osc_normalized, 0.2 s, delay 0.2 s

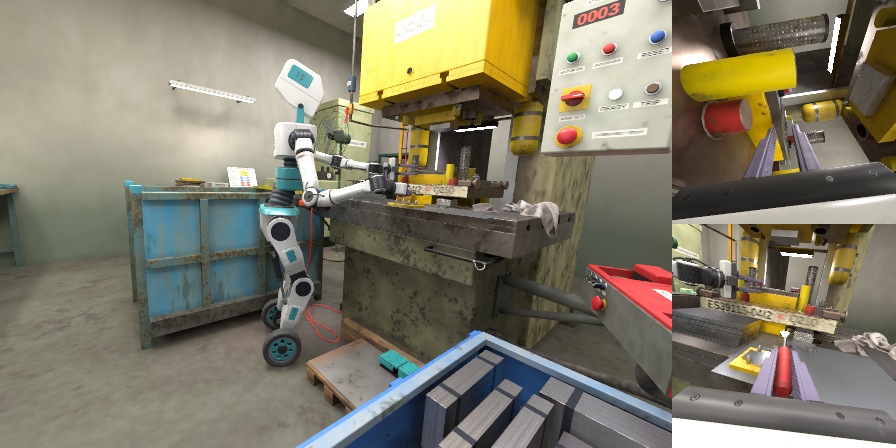R 508 -444 844, 81 57 -14, 58 -82 0, 23. L 762 -85 968, 99 -17 0, 0 0 100, 30. Base. Camera -150 -1609 890, 27 95 -16, 96 -26 4

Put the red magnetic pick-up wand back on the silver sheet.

[0.104, -0.110, 0.003, 0.000, 0.007, -0.214, 1.00, -0.230, 0.012, 0.098, 0.115, 0.015, -0.044, 0.49, 0.000, 0.000, 0.000]
